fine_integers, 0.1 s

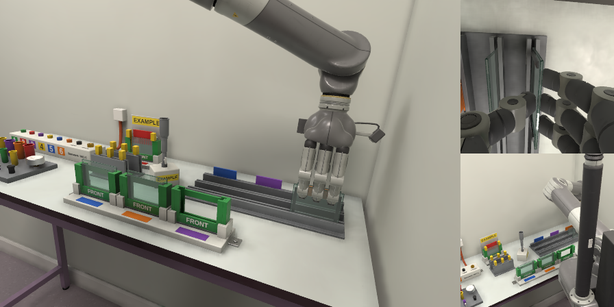R 669 -158 89, -11 -3 -99, -95 -29 11, 0, tips 0 -12 175, 30 9 177, 0 9 178, -30 9 177. Camera 120 -325 328, 76 58 -30, 62 -78 7
66920,-15814,8882,24507,-18215,-1072,0,0,-1158,17526,3034,932,17730,0,891,17768,-3034,883,17743

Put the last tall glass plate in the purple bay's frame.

66858,-15719,10990,24623,-18056,-1059,0,0,662,16616,3034,26,17352,0,-182,17291,-3034,-33,17346
